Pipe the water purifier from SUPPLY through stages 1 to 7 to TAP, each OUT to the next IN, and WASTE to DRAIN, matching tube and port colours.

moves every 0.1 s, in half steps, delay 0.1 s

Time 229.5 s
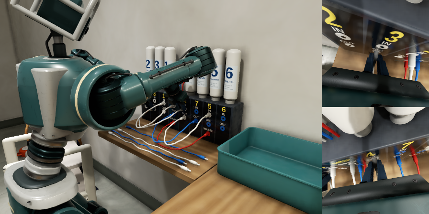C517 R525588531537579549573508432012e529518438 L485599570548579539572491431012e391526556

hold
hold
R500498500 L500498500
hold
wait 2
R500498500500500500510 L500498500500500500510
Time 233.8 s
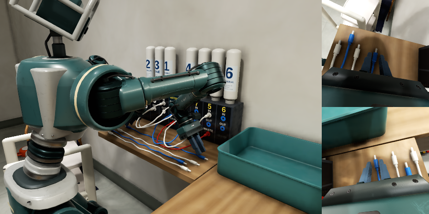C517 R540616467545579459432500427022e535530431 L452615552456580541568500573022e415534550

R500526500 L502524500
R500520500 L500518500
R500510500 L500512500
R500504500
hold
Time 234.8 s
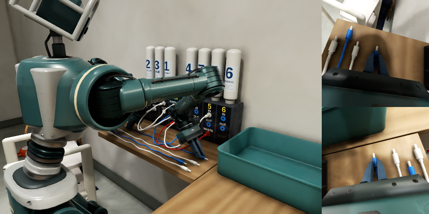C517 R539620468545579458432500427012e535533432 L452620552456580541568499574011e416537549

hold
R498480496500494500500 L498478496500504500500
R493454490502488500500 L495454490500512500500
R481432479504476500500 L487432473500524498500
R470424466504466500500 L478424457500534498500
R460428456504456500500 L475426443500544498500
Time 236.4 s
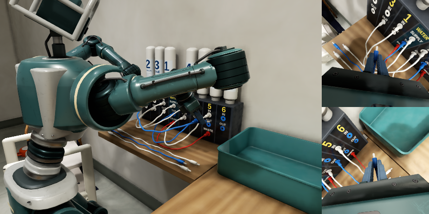C517 R540580467553581525528511405012e536518385 L479579526517581557598494479011e417509542

R546492542506460498500 L636496457500540496500
R544496540506464500500 L637498455500536496500
R542504540504468500500 L632504457500532498500
R540520540504472500500 L620512464498530498500
R536540538504474500500 L601520477498526496500
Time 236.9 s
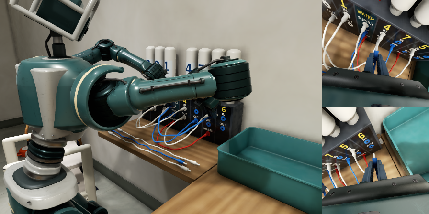C517 R553579479539580546561515422012e537522380 L517577514538580547583493444012e438516528

R530566534502478500500 L572530496500522496500
R522582529502484498500 L550538509500516498500
R515578525502490498500 L529536514498510498500
R509560521 L517528513
R503534512500498500500e505518514 L508516508500502500500
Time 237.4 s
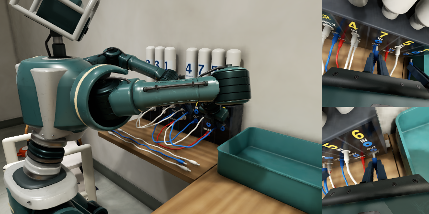C517 R559595487532579553572516432012e539527386 L532584514546579540573491433012e442523525

R502514506 L504508504
hold
L502500502
R500500500
hold
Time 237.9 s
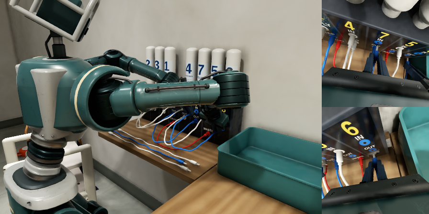C517 R559600488532579553572516433012e540530389 L534587516546579539573491432012e442525525

hold
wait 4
R504500506 L504500504498500502500
R507502512 L510500509494502504500
R511502515 L513500513494502504500
R513502515 L513502515
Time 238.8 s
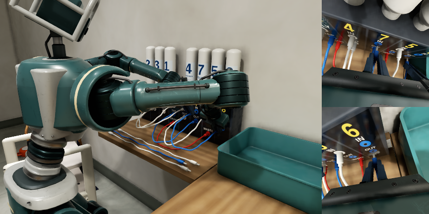C517 R560600490531579553572516433012e540530391 L535587517545581537572490432012e443526525

R513500515 L513500515502500500500
R515498515502502498500 L513500519504500498500
R517498517 L517498525
R521496521504500496500 L519498527504498496500
R521496519504500496500 L518498529
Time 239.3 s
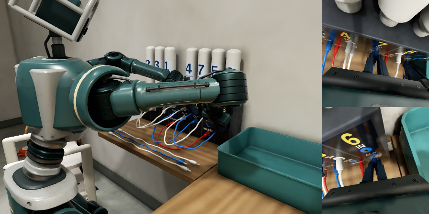C517 R563600493532579553572516432012e540530394 L537587519545582536572491431012e444528523

R525496523506502496500 L520498533506498494500
R527494525506502494500 L522498535506498492500
R529494526 L520498535
R531494528508502492500 L522498537506498492500
R532492530 L524498541508498492500
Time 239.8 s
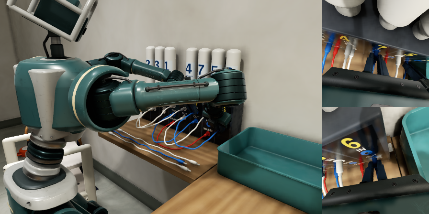C517 R564600494532579553572516432012e540530395 L538587520545581537572491431012e444528523

R532492530508500492500 L526498545
hold
R523494521506502494500 L518498533506500492500
R513496511504500496500 L511500519504500496500
R504498502502500498500 L504500508500500498500
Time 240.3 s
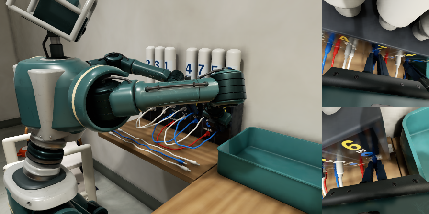C517 R564600494532579553572517432012e541530396 L538587520545581537572491431012e444528523

R498500498500500500500 L498500500500500500500
R496500498 L496500500
R496500498
hold
hold
R498498500 B500500500
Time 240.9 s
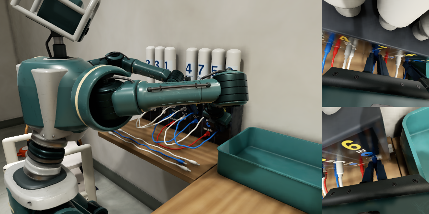C517 R564600494532578553572517432012e541530394 L538587520545581537572491431012e444527524

hold
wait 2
R498498500500500500510 L496500500500500502510
hold
R500500498
L500500498
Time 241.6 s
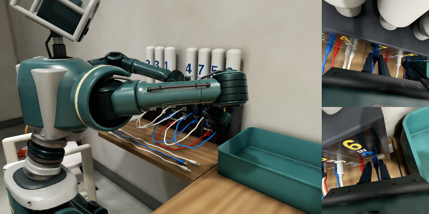C517 R564600494532578553572517432022e541530394 L538587520545582537572491431021e444527524

R498494494 L496494496500498500500
R489476483 L485480487
R478450471498506502500 L469464484500492500500
R470424460498518502500 L449454485500480500500
R466412456496530500500 L430458492502468502500
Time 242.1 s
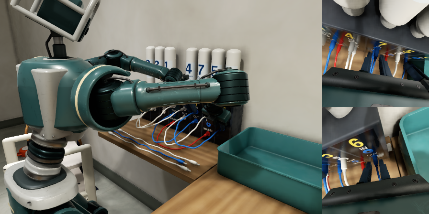C517 R561593489533579551569516430022e539527388 L533582518543582539575491435022e441522526

R466422456494540500500 L411472507502460504500
R466446456494546500500 L397488525502454504500
R464476454494546500500e495472510 L382502540502452504500
R464496452494546500500e499480516 L373506545502454504500
R465504450492544502500e501486520 L367508549500454504500
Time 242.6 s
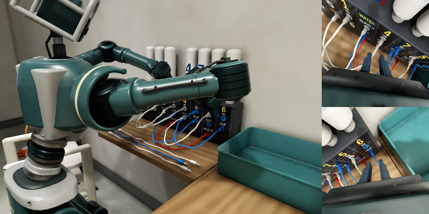C517 R552578477550580533539513409022e538521387 L507577522524582552594494467022e431513533

R463508450494544502500e501486522 L365510549500456504500
R463510450494544500500e501486526 L365510549500456504500
R463508450494544500500e503492526 L365510549502456504500
R463508450494542500500e503494526 L365510549502454504500
R463508450494542502500 L365510547500454504500
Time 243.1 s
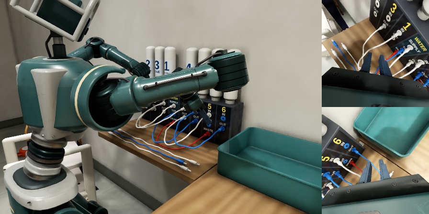C517 R542580464558581507500508400022e538519393 L473579534501582558600495505022e413511545

R461508448494544502500 L365508547500454504500
R461512450494544500500 L369512545502456504500
R466520456494544500500 L382520540502456504500
R474536469494542500500 L404536531500456504500
R487560483494540502500 L439562521500458504500e483532513
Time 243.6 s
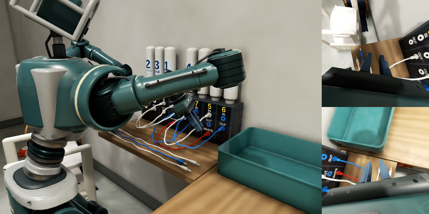C517 R533584452556581481462504407022e539519400 L440583545477581554590497543022e392514553

R496582496494540502500 L471584512500460504500e520542509
R504596506494538500500 L498594504502464504500
R501594514496530500500 L510594495502468502500
R497582522498522500500e497542558 L521582483500478502500
R493562524500514500500e493530552 L527562475500486500500
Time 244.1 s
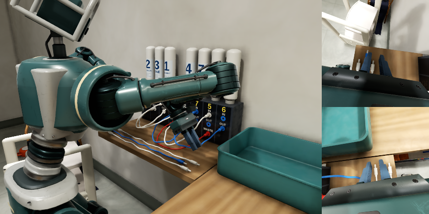C517 R532606452546579460435500424022e540531416 L436605547458580543571499570022e402527554

R489544523 L529546474
R489530519 L525530477
R493516512 L515516487
R498506506 L506506494
L502500498
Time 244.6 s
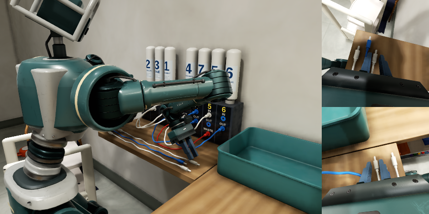C517 R530615457544579458432500427022e539535422 L442614542456580541568499573022e410533552

R498500502 L502500498
L502500498
hold
hold
R500508500 L502506500
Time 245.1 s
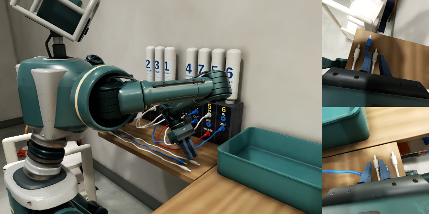C517 R530615457544579459432500427022e539535423 L442614541457580542568499573022e411533552

R500516500 L504516500
R500524500 L504524500
R500526500 L502526500
R500520500500498500500 L500520500
R500510500 L500512500
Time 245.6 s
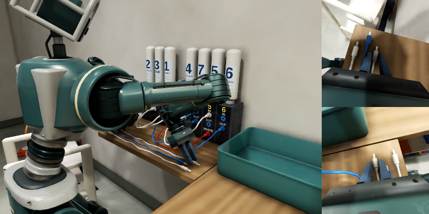C517 R530620457545579459432500426022e538538424 L443619541457580542568499573022e412536551

L500504500
R500502500
R500502500500500500478 L500502500498500500478
hold
hold
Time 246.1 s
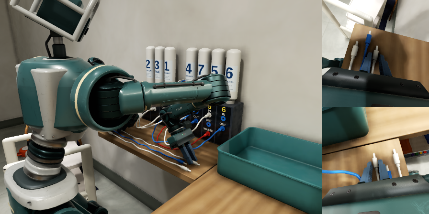C517 R530620457545579459433500426014e538538424 L443620541457580541568499573017e412536551

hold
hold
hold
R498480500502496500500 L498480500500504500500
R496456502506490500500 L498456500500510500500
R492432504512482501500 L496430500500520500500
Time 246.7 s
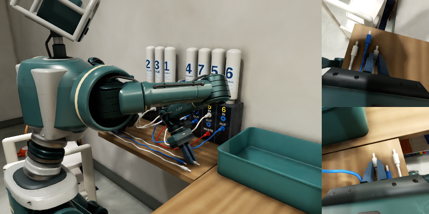C517 R529618457546580461434501425012e539535422 L443617541458580542570499571012e411534552

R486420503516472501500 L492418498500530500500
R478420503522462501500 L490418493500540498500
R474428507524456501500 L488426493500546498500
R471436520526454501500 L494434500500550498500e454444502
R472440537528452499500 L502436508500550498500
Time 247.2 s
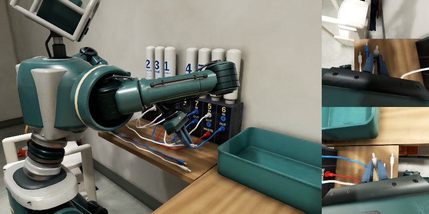C517 R524598459552585492460516410013e540524407 L441597540475581553590498545012e401519553

R475442555528452499500 L511440521500550496500
R476444571528452501500 L518444529500550496500
R473450589528454501500e497482490 L526450537500550496500
R469460600528454501500 L530458542500550498500
R462472612526456501500 L532472548500548498500
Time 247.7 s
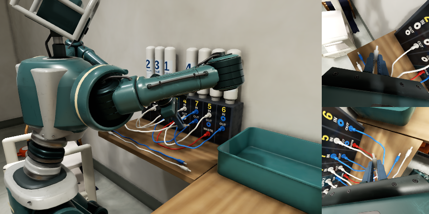C517 R517584477546582535500539408012e539520403 L445582547504581559600495500012e382512553

R457482622524458501500 L533482552500544496500
R453488630524460501500e496508566 L533488552500544496500
R451492634524460501500e494512570 L533490554500542498500
R451494632524462501500e488516575 L533494554500540498500
R453500630522466501500 L535498552500536498500
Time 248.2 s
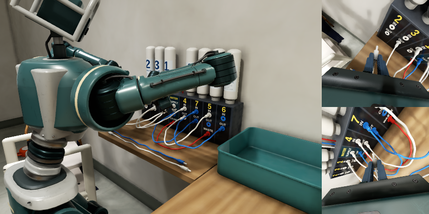C517 R505580509526571565532557425012e538522420 L453578560528580552592493461012e368516554

R457508626518470501500 L533504550500534498500
R462518620516472503500 L532508548500530498500e488510501
R471540603516474503500 L530518542500526498500e500508502
R482562581514478501500 L530526534500522498500
R491578562510486501500 L527532525500518498500
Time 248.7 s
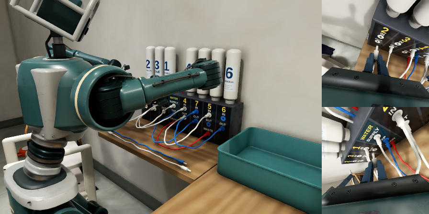C517 R495583537507561579548567443012e534529435 L461580572542580543579491439012e366518554

R493578550506492500500 L523532519500512498500
R492562538504496500500 L515526513
R491542528 L512516507
R493524516500500502500 L506508504
R498512508
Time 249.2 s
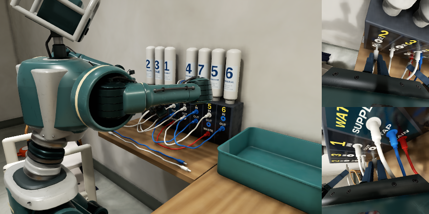C517 R492600550501557582552570451012e529545444 L466587577546579539573491432012e370522555

R500504504 L502502502
R500502502 L502500500
hold
hold
hold
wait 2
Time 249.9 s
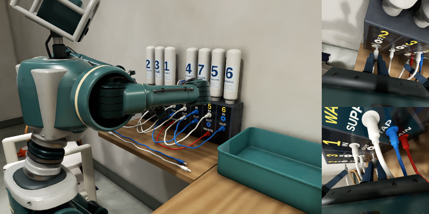C517 R492601551500557582552570451012e529545445 L467587577546579539573491432012e370522556

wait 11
R500500502
R502500506498496502500e495478510
R503500510494492506500e493466514
R507500514492488508500
R507498516492488508500
R509498515
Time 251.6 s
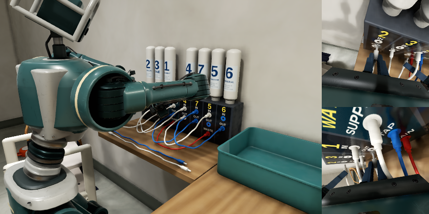C517 R493601553494560580552570451012e528539447 L467587577546579539573491432012e370522556

R509496513498498502500
R507500510
R509500511
hold
R508500506
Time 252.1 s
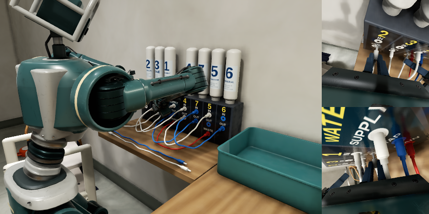C517 R495601555491562578551570450012e525535449 L467587577546579539573491432012e370522556

R508498506502500498500
R510498505504502496500
R512496505504504496500
R514494505504506496500
R514494505506508494500
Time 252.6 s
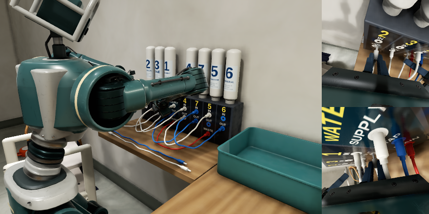C517 R495601555493562579552570450012e526536448 L467587577546579539573491432012e370522556

R516492503508508494500
R516492503506508494500
R516492505506508496500
hold
hold
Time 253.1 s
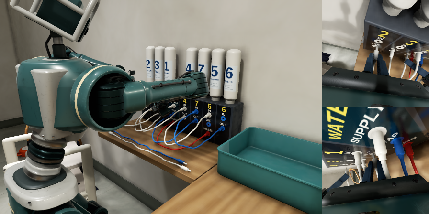C517 R495600555497559581552570451012e527540447 L467587577546579539573491432012e370522556

hold
hold
R514494505500500500500 L504500504
R512494503496494502500 L506498506
R510494501494492504500 L508498506498502500500
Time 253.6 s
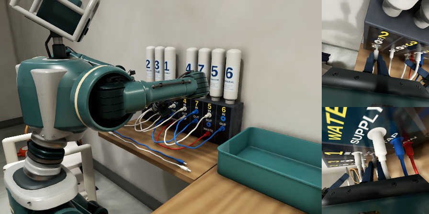C517 R495600554493561579552570451012e527537447 L467587578546579539573491432012e370522556

R508494500494492506500 L508498506
R510494503498494506500 L509500511
R512496507500496502500 L509500511
R514496509 L510500509
R515496511502502498500 L508500508
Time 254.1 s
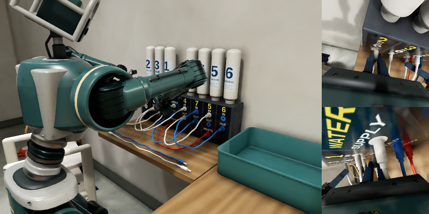C517 R496600554486564576552570451012e524529450 L469586580547580538572490432012e372522556

R515498511504506494500 L506502506
R519498513509510490500
R517496511513514491500 L504502504
R518496509513516489500 L504502504
R516496509511516491500
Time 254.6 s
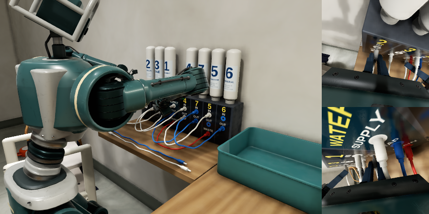C517 R496600555496560580552570451012e527538447 L470586581547580538572490432012e373522556

R518496509508512492500
R518496509506508494500 L504502504502500500500
hold
hold
R523494511506506496500 L508502508
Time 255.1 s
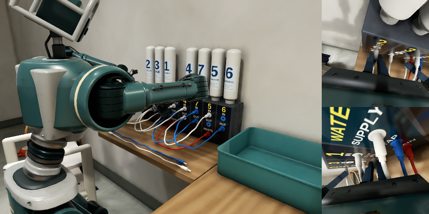C517 R496600555500558581552570451012e527542447 L470587581546580539572491432012e373522556

R529494516506508494500 L513500515502500498500
R535494520506508494500 L517500519502500496500
R541494522506508492500 L517500519504500496500
R545494526 L519498523
R549494527506510492500 L521498525504500496500
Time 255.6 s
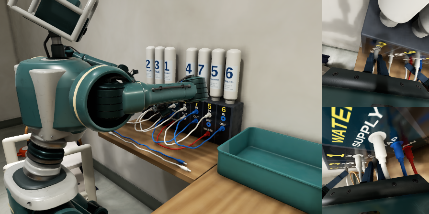C517 R497600556501556583553570451012e527543447 L471587582547579539572491431012e375522556

R551494529 L523498527506498494500
R554492531508512494500 L523498527
R558492533 L524496529506500494500
R562492535508512492500 L526496531506500492500
R564492537 L528496534
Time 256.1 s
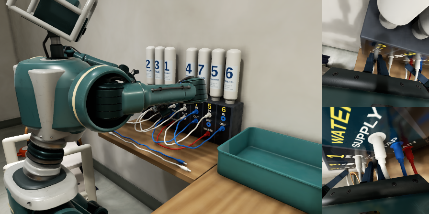C517 R497600556502556583552570452012e527544447 L472587583547579539572491431012e376522556

R562492535
R547494527504508494500 L519496523506500494500
R529494514502504496500 L507498510502500498500
R518496507500502498500 L502498502500500500500e494490498
R510496501498500500500 L496500496500500500500
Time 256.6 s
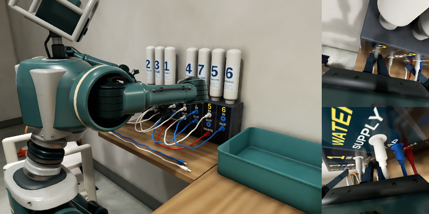C517 R498600557503555583552570452012e527545447 L472587583547580538572490431012e375522556

R508496500
L498500496
hold
hold
R510496501500500500510 L500500498500500502510
R510498503500500500506 L502500500498500502506
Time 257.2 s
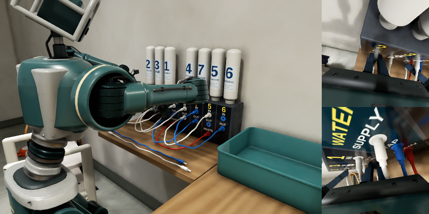C517 R498600557503556583552570451012e527544447 L472587583547579539572491432012e375521556

R508500504 L502504502
R504506508 L502508502500500500500
R502506506 L500508500
R502506504 L502504500
hold
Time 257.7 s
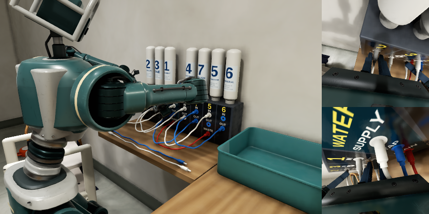C517 R498600557504556583552570451018e527544447 L472588583547579539572491432018e375522556

R502504504
R502504504500498500482 L500502500500500500482
hold
hold
hold
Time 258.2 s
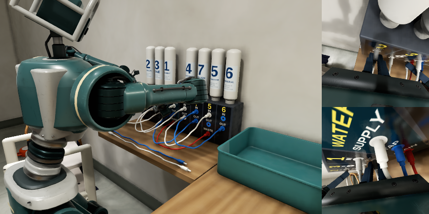C517 R498600557504556583552570451013e527544447 L472588583547579539572491432013e375522556

L502500502
R508502506500500500500 L504500504
R513502511502502500500 L506500506502500498500
R521502513502504498500 L509500511
R527502517504504498500 L511498515504500496500
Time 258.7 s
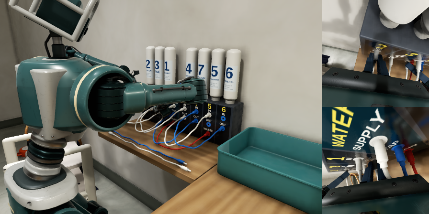C517 R498600557504556583552570451012e527545447 L472588583547579539572491432012e376522556

R531502520504504496500 L515498517
R535500522504506496500 L517498521504500494500
R539500524 L521498525
R543500526506508496500 L523498527
R546500531506508494500 L524496531506500494500
